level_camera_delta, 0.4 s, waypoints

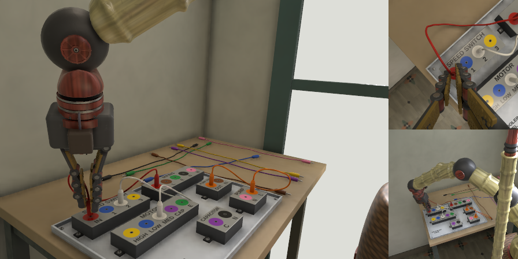R -178 241 470, -7 95 30, 96 -1 27, 8. Camera 316, 1 22 98, 100 -6 0

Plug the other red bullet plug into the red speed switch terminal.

R502508501500500500492
